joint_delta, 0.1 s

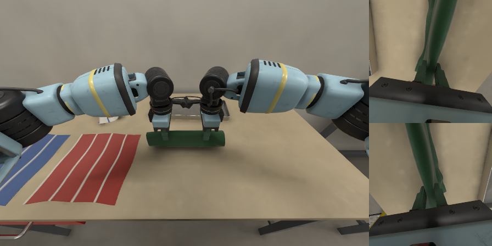R joints 128 23 -97 92 -82 86 -22, 524 -81 929, -1 0 -100, 100 0 -1, 21. L joints 122 22 -89 91 92 -92 -21, 525 71 928, 0 1 -100, -100 1 0, 21. Torso joints 379. Base. Head 0 43. Camera 208 0 1286, 73 0 -68, 0 -100 0

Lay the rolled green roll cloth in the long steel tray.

R502499502497502503495491 L503498502494502496495491 E500501
